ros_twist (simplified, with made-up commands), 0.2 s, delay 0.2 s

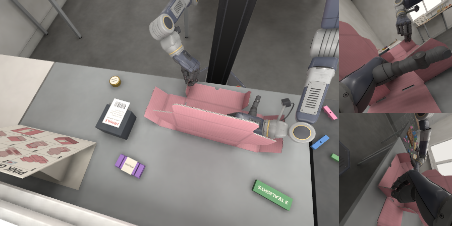R 330 -125 69, 40 -1 -92, 3 100 1, 0, tips 14 41 124, 22 53 125, 3 53 125, -10 40 62, -21 39 56. L 447 69 11, -10 -51 -86, -3 86 -51, 41, tips 122 -2 32, 21 -58 126, 3 -59 125, -12 -59 122, -26 -62 109. Base. Camera 713 -28 682, -34 -21 -92, -28 95 -11

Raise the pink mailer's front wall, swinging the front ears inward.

right_twist: {linear: {x: 0.120, y: -0.002, z: 0.022}, angular: {x: 0.02, y: 1.09, z: -0.02}}
right_gripper: {position: 0.000}
right_thumb: {thumb_x: 0.000, thumb_y: 0.000, thumb_z: 0.000}
right_index: {index_x: -0.001, index_y: 0.006, index_z: 0.003}
right_middle: {middle_x: 0.000, middle_y: 0.000, middle_z: 0.000}
right_ring: {ring_x: 0.000, ring_y: 0.000, ring_z: -0.005}
right_little: {little_x: -0.003, little_y: -0.001, little_z: -0.008}
left_twist: {linear: {x: 0.002, y: 0.000, z: -0.001}, angular: {x: 0.00, y: 0.00, z: 0.00}}
left_gripper: {position: 0.037}
left_thumb: {thumb_x: 0.000, thumb_y: 0.000, thumb_z: 0.000}
left_index: {index_x: 0.000, index_y: 0.000, index_z: 0.000}
left_middle: {middle_x: -0.002, middle_y: 0.007, middle_z: 0.000}
left_ring: {ring_x: 0.000, ring_y: 0.000, ring_z: 0.000}
left_little: {little_x: 0.000, little_y: 0.000, little_z: 0.000}
cmd_vel: {linear: {x: 0.000, y: 0.000}, angular: {z: 0.00}}
